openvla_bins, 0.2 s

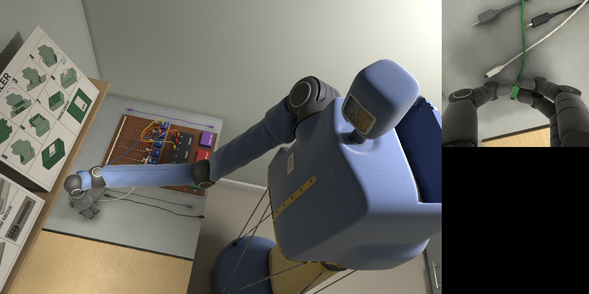R -617 285 1593, -16 53 83, 82 55 -19, 7, tips 0 -16 159, 15 13 160, -15 13 160. Base. Camera 1557, 12 -54 -83

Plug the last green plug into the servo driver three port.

128 128 128 128 128 128 7 128 130 127 128 129 127 128 128 128 128 128 128
